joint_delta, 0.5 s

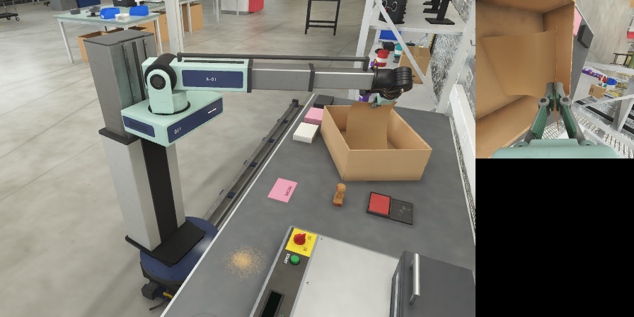R joints -29 90 194 184 45 -93 -4, 690 543 1010, -40 58 -71, -40 59 70, 1. Torso joints 689. Base. Camera 922 -802 1558, -47 69 -55, 83 56 -1

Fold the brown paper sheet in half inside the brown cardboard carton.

R520484503503548489475499 B500500500
